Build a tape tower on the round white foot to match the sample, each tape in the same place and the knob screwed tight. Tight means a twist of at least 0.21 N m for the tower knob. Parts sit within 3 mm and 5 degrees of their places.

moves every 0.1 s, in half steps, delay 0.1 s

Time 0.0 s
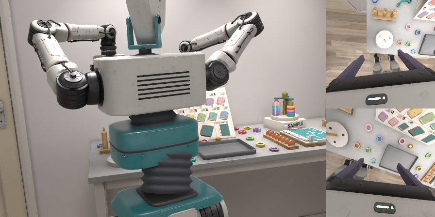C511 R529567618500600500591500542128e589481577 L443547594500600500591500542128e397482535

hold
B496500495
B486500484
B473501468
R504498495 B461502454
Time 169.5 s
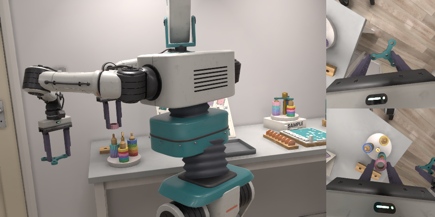C511 R439587608500600500417500444045e512513627 L383610577500600499432499426076e399520508

R499510498
hold
R500502500
hold
hold
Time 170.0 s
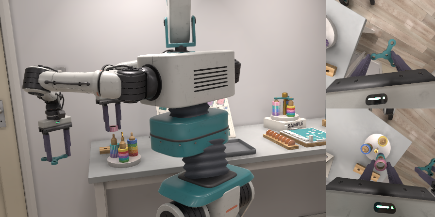C511 R439589607500600500417499444045e512514627 L383610577500600499432499426076e399520508

hold
R498520501
R496542502
R498556501
R500558500
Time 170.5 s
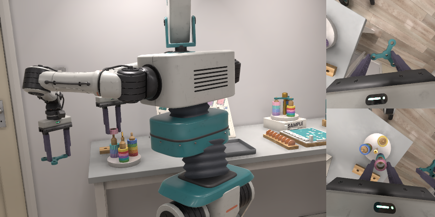C511 R439593607500600499417500444045e511516626 L383610577500600499432499426076e399520508

R499548498
R500536500
R500520500
R500508500500500500514
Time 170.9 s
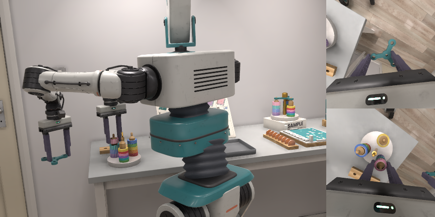C511 R439605607500600500417500444045e510522626 L383610577500600499432499426076e399520508

R500502500500500500511
hold
hold
hold
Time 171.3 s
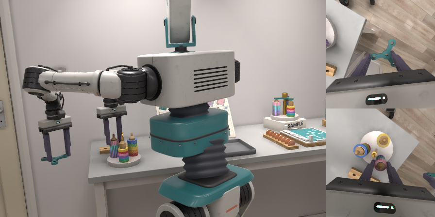C511 R439605607500600500417500444055e510523626 L383610577500600499432499426076e399520508

hold
R500496500
R500474500
R500446500500498500500 L500496500
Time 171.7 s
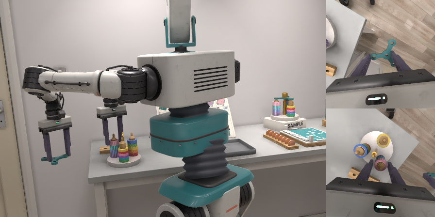C511 R439603607500600500417500444056e510521626 L383610577500600499432499426076e399520508

R503420501500488500500 L505476502
R505406502500478500500 L517456507
R514400506500470500500 L540442515500502500500
R525402509500464500500 L562440524500504500500
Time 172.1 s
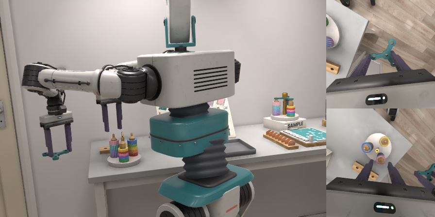C511 R439586607499600500424499435056e512514627 L386603578500600500432499426076e399517507

R539408513499462498500 L579448530500506500500
R551416520499462498500 L588460535499508498500
R568432525500464500500 L591468540499510498500
R581448530500464500500 L590474543500508500500
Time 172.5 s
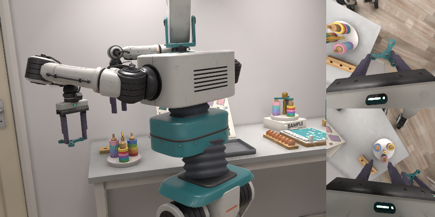C511 R449566611499600500446499416056e520505631 L404593585500600500429500430076e401511511

R589464532499464498500 L590476545500508500500e524478555
R593478535499462498500 L589478548499508498500e529480559
R596492535499462498500 L590480547499508498500e532486560
R598500536499464498500 L593484544500508500500e534486557
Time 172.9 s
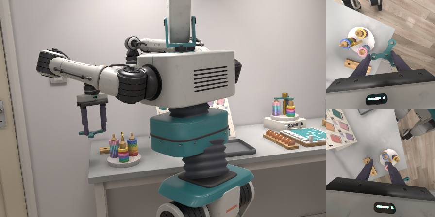C511 R471559619499600500475499403056e543502642 L426587597500600499424499435076e408506526

R598506536499464498500 L594486536500508500500
R598510536499464498500e598518518 L595490529502508499500
R597514537501464497500e599518511 L586498522502508499500
R596518535501464497500e598524505 L576506516500508500500
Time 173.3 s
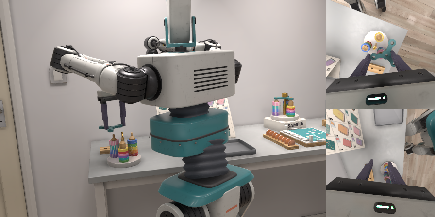C511 R490561626499600500500500400056e560505646 L444585603499600499420499439076e414504535

R596522535499462498500e598530498 L552512509
R594524536499462498500e599532491 L527514504
R591528536499464498500e595534484 L510512502
R591532536501464497500e593530476 L503508501
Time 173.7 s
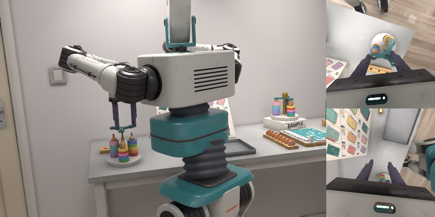C511 R513566635499600499531499405056e587513645 L454588605499600499419499442076e419505542

R589538537502462499500 L500504500
R588540535500462500500 L500504500
R586542534499464498500 L500502500
R586546534501464497500
